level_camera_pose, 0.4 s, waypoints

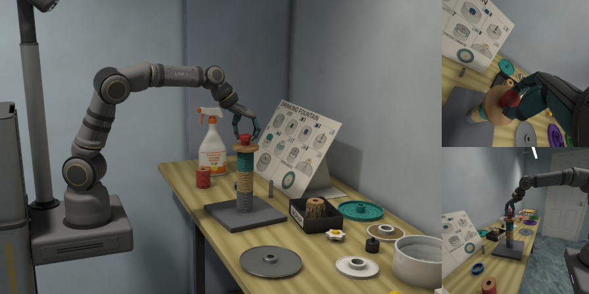R 77 447 1632, -1 100 1, 100 1 -5, 32, tips 13 18 104, 17 63 105, 3 62 105. Base. Camera 722, 0 28 96, 100 0 0
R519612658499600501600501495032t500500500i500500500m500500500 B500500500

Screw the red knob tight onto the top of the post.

R519612658500600500554500416017t501515496i499487497m500495499
